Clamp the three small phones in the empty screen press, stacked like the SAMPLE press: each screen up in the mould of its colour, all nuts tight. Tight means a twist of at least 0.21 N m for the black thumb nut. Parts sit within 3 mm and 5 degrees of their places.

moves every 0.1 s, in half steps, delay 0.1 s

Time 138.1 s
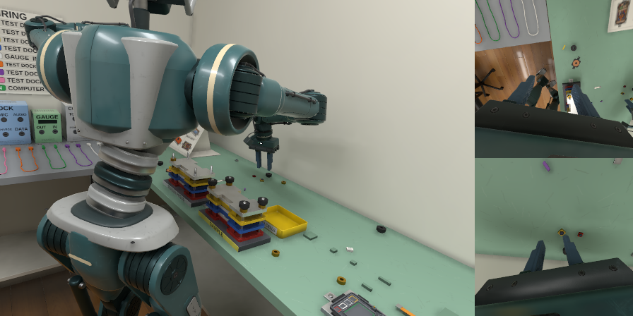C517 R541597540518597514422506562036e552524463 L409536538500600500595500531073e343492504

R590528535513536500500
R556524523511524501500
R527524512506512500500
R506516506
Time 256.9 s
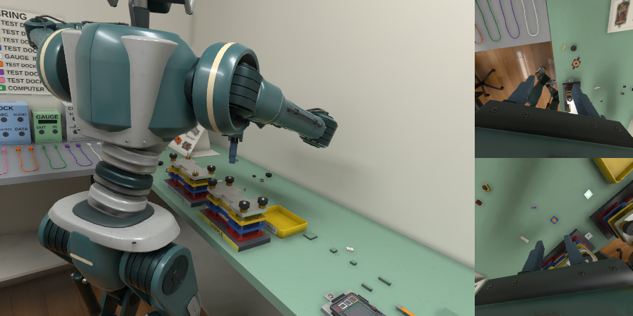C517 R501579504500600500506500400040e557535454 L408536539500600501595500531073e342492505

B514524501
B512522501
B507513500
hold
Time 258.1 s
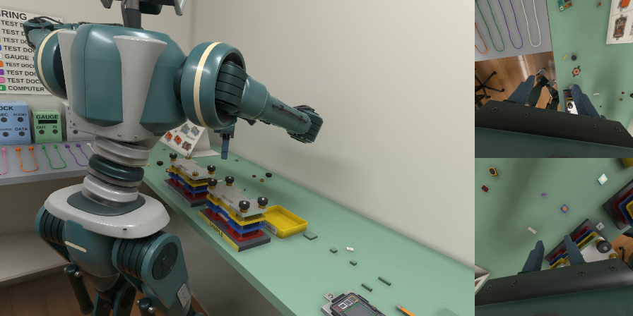C517 R494579513500600500507500400040e550535463 L401536547500600500595500531073e335492514

R531512530503430495500
R536516539504412494500
R542518545504400492500
R544518544504396492500
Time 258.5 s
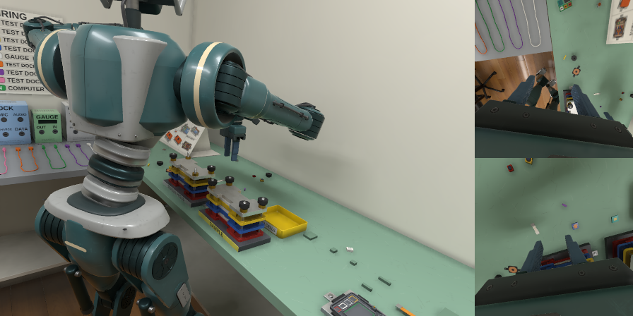C517 R501582519502600503557501418044e551532463 L401536547500600500595500531073e335492514

R545516546503396491500
R544518544503396489500
R542518545502396487500
R542518545500398487500
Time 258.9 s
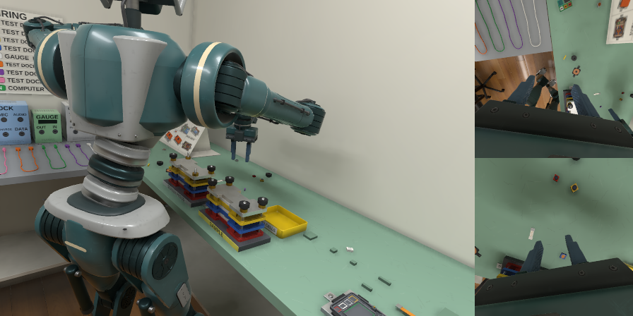C517 R511586529506600507598496481044e551530464 L401536547500600500595500531073e335492514

R544518544499398485500
R544516544499394485500
R544516544499396484500
R544518544498396482500
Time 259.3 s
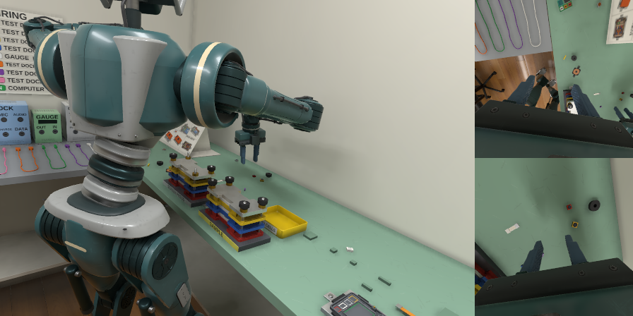C517 R520590538509599511584487553044e550527466 L401536547500600500595500531073e335492514

R544518544496398480500
R544518544496398480500
R542516545495398479500
R542516545494396477500
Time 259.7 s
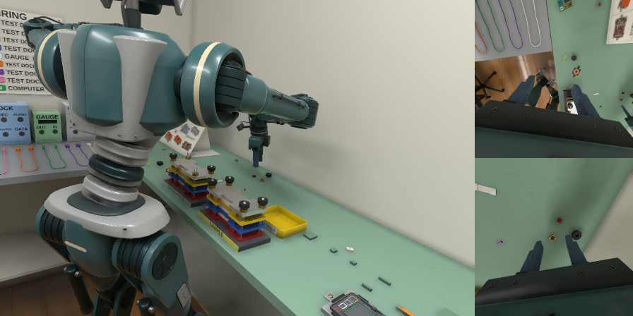C517 R531595549513598516514483597044e547526470 L401536547500600500595500531073e335492514

R544516544492398477500
R544518544492400475500
R542516543492404475500
R536516539492414477500
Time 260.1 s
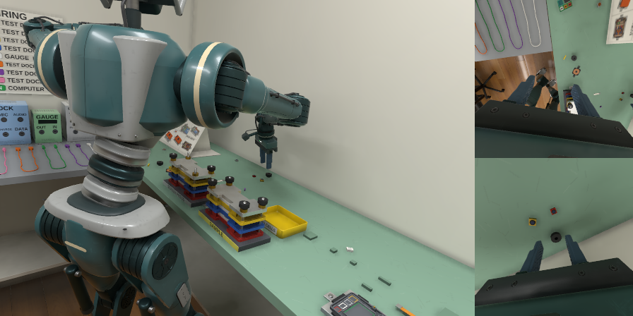C517 R539598557515597519450491586044e543526473 L401536547500600500595500531073e335492514

R525520525494440483500
R513522513497466491500
R504516505
hold
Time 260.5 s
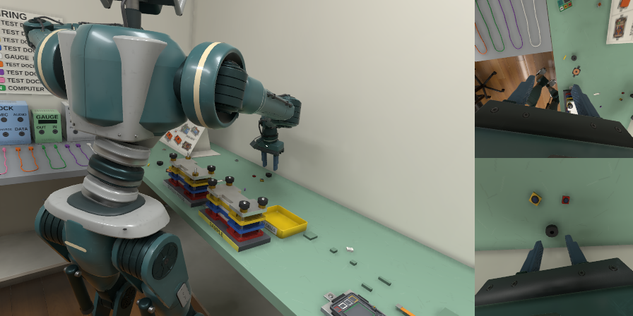C517 R544602561517596521421500561044e537528477 L401536547500600500595500531073e335492514

R500500500502500499500
hold
hold
hold
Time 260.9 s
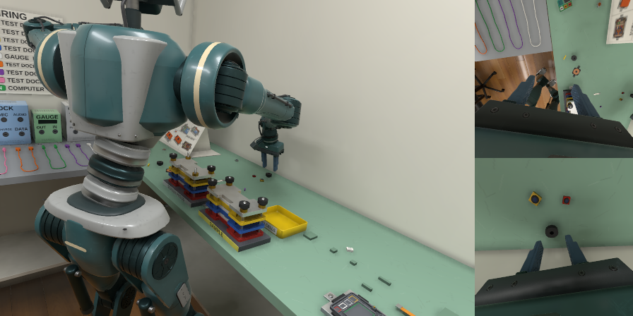C517 R544602561517596522421500561044e537529477 L401536547500600500595500531073e335492514

hold
R502514499
R502530499
R501536497
R499532498500502500500
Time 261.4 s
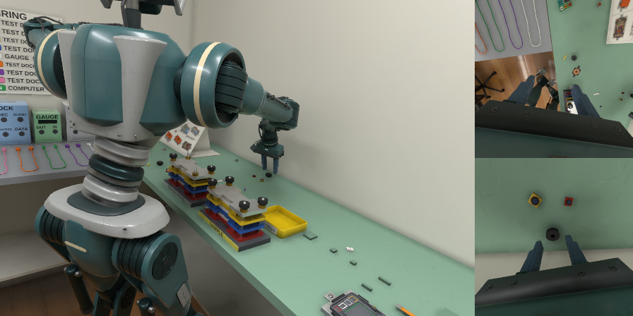C517 R544606561517596522421500561044e536530477 L401536547500600500595500531073e335492514

R499518498
hold
hold
hold
R501500502500500500460
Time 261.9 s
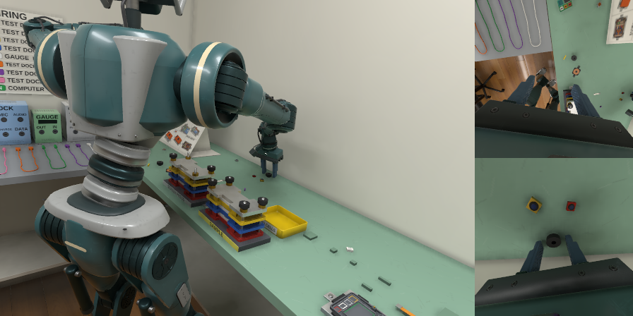C517 R544609561517596522422500562044e535532478 L401536547500600500595500531073e335492514

R501500502500500500460
R500500500500500500460
R499500498500500500466
hold
